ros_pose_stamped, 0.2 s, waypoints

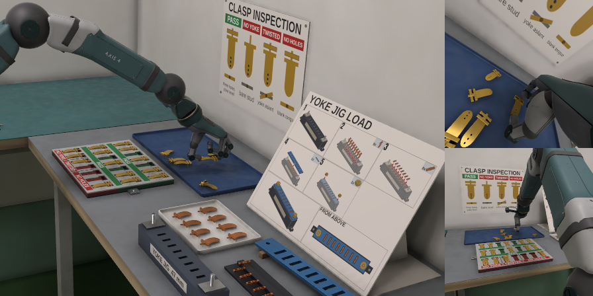R 242 -666 25, 5 0 -100, 17 -98 1, 26, tips 16 19 107, 16 74 107, 6 45 64. Base. Camera -1359 -509 672, 93 -11 -35, -10 -99 6
pose: {position: {x: 0.2421, y: -0.6665, z: 0.0249}, orientation: {x: 0.996, y: 0.087, z: 0.026, w: 0.001}}
gripper: {position: 0.0256}
thumb: {thumb_x: 0.0164, thumb_y: 0.0188, thumb_z: 0.1066}
index: {index_x: 0.0163, index_y: 0.0744, index_z: 0.1075}
middle: {middle_x: 0.0064, middle_y: 0.0445, middle_z: 0.0644}
base: {forward: 0.0000, left: 0.0000, turn_left: 0.000}

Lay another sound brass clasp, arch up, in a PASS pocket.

pose: {position: {x: 0.2512, y: -0.6101, z: 0.0263}, orientation: {x: 0.994, y: 0.102, z: 0.028, w: -0.004}}
gripper: {position: 0.0103}
thumb: {thumb_x: 0.0163, thumb_y: 0.0222, thumb_z: 0.1055}
index: {index_x: 0.0164, index_y: 0.0702, index_z: 0.1063}
middle: {middle_x: 0.0064, middle_y: 0.0446, middle_z: 0.0642}
